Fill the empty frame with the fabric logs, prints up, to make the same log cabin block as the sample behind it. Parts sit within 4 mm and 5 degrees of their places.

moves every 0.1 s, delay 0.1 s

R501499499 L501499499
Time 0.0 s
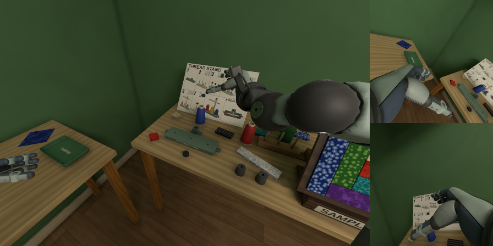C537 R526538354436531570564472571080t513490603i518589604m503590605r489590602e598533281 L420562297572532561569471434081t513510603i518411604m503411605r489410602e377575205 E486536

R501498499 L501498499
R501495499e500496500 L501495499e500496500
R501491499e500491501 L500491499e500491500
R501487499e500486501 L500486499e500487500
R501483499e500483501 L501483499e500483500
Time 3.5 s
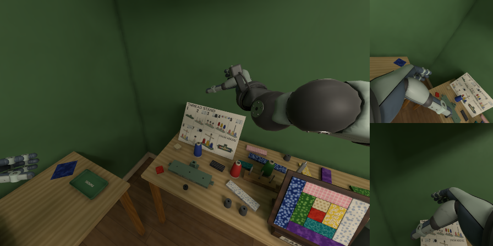C537 R526538354436531570564472571080t513490603i518589604m503590605r489590602e598533281 L420562297572532561569471434081t513510603i518411604m503411605r489410602e377576204 E486536

hold
hold
hold
hold
B501498497
B503494490
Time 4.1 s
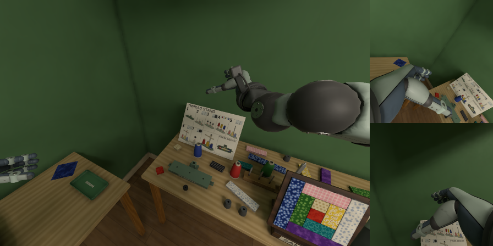C537 R526538354436531570564472571080t513490603i518589604m503590605r489590602e599533281 L420562297572532561569471434081t513510603i518411604m503411605r489410602e377575204 E486536

B505489481
B508483471
R505501502 B510478462
L505499501 B512473453
B514468445
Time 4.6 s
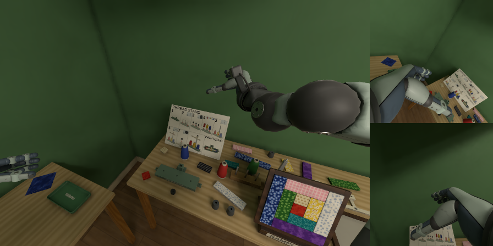C536 R527538354436531570564472571080t513490603i518589604m503590605r489590602e600533282 L420562297572531561569471434081t513510603i518411604m503411605r489410602e378575205 E486536

B516464439
B517461434
B518457428
B518455424
B519454422
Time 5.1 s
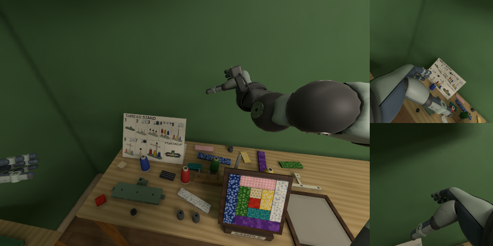C537 R526538354436531570564472571080t513490603i518589604m503590605r489590602e600533281 L420562297572531561569471434081t513510603i518411604m503411605r489410602e378575204 E486536

B519453421
B519452420
B519454422
B519456424
B518457427
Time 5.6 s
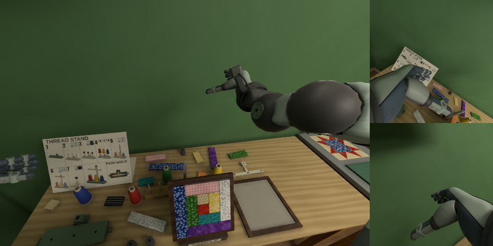C537 R526538353436531570564472571080t513490603i518589604m503590605r489590602e594533282 L420562296572532561569471434081t513510603i518411604m503411605r489410602e375575198 E486536

B517459431
B515463437
B514468444
B512472452
B511477460
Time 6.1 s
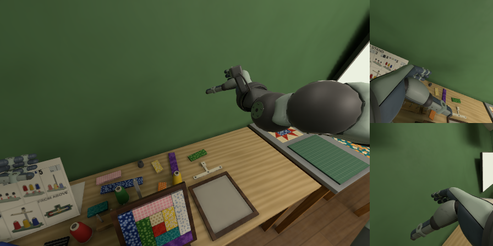C537 R526538353436531570564473571080t513490603i518589604m503590605r489590602e595533281 L420562296572532561569471434081t513510603i518411604m503411605r489410602e375575200 E486536

B508482469
B506487478
B503493488
hold
hold
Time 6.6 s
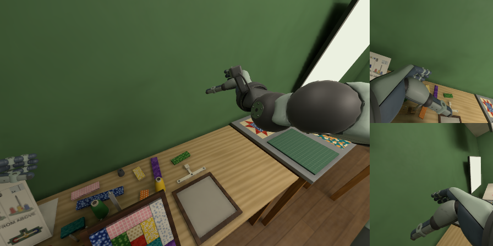C537 R526538353436531570564473571080t513490603i518589604m503590605r489590602e597533281 L420562296572532561569471434081t513510603i518411604m503411605r489410602e376575203 E486536

hold
hold
hold
hold
hold
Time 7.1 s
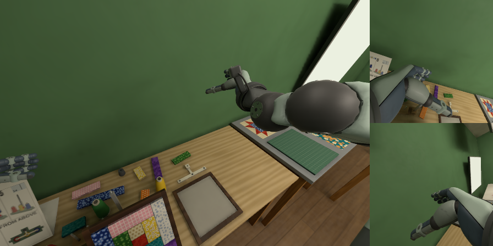C537 R526538354436531570564472571080t513490603i518589604m503590605r489590602e599533281 L420562297572532561569471434081t513510603i518411604m503411605r489410602e377575204 E486536

hold
hold
hold
Li499500500m500511500r500504501
Li497500500m500533492r500523499
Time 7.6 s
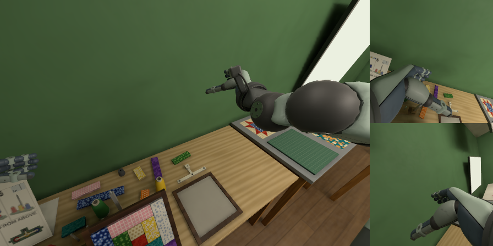C537 R526538354436531570564472571080t513490603i518589604m503590605r489590602e599533281 L420562297572532561569471434081t513510603i518411604m503411605r489410602e377575204 E486536

Li496500500m501548473r501551481
Li496500500m502540461r502550460
Lm502520466r503530456
hold
hold
